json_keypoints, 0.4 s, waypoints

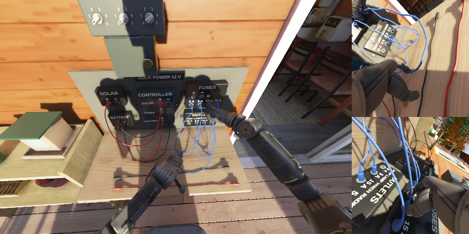R 593 -201 226, 97 0 -24, 0 100 0, 12, tips 13 22 104, 12 57 105, 5 37 62, -9 34 56, -18 33 50. L 389 -18 36, 10 14 -98, -82 57 0, 68, tips 11 -17 104, 18 -82 106, 3 -112 98, -9 -35 53, -18 -33 48. Base. Camera 133 -6 654, 70 -4 -71, -6 -100 0
{"right": {"points": [476.5, -200.7, 255.1, 593.0, -216.8, 226.3, 593.0, -184.6, 226.3], "thumb": [12.7, 21.9, 104.4], "index": [12.3, 57.0, 105.4], "middle": [5.4, 36.5, 61.9], "ring": [-8.7, 33.5, 55.9], "little": [-18.2, 33.3, 49.9]}, "left": {"points": [376.9, -34.6, 154.5, 352.8, 7.6, 36.3, 424.8, -42.9, 36.4], "thumb": [10.6, -16.7, 104.3], "index": [17.9, -82.1, 105.8], "middle": [3.3, -112.5, 97.5], "ring": [-8.8, -34.6, 53.2], "little": [-18.5, -33.3, 47.9]}, "base": [0.0, 0.0, 0.000]}

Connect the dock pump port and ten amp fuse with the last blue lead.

{"right": {"points": [476.7, -200.8, 255.0, 593.2, -217.0, 226.2, 593.2, -184.7, 226.2], "thumb": [13.0, 21.4, 104.5], "index": [12.2, 56.6, 105.4], "middle": [5.3, 36.6, 62.1], "ring": [-8.7, 33.5, 55.8], "little": [-18.0, 33.3, 50.0]}, "left": {"points": [376.8, -34.5, 154.6, 351.1, 8.8, 36.3, 426.4, -44.0, 36.4], "thumb": [10.8, -16.9, 104.2], "index": [17.9, -86.9, 104.6], "middle": [3.3, -119.5, 94.0], "ring": [-8.9, -34.6, 53.3], "little": [-17.9, -33.7, 47.5]}, "base": [-0.1, 0.0, 0.000]}
